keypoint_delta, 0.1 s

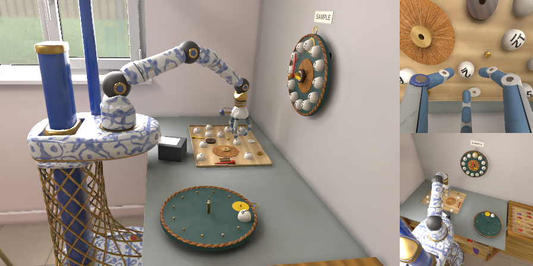R 215 598 1459, 1 100 0, 41 -1 91, 54, tips 0 -35 147, 30 17 147, -30 17 147. Base. Camera 660, 1 38 92, 100 -3 0

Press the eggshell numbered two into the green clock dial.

R500506499499500497503500505t500501499i499500500m500500500 B500500500
